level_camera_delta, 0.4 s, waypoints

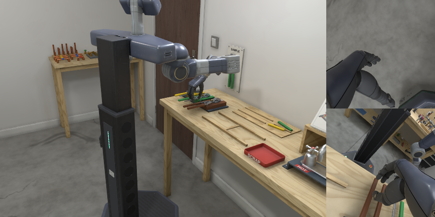R 201 652 1610, 0 100 -1, -88 0 -47, 29, tips 15 25 124, 24 69 126, 6 68 126, -10 40 66, -22 39 59. L -388 1116 1787, 26 88 -40, 49 -48 -73, 96, tips 15 12 123, 21 -106 124, 4 -106 125, -13 -107 122, -28 -104 102. Base. Camera 1612, 0 41 91, 100 0 0

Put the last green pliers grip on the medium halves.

R590499500501571500495t500503500i500497500m500497500r499500500l500500500 L500500500 B500500500
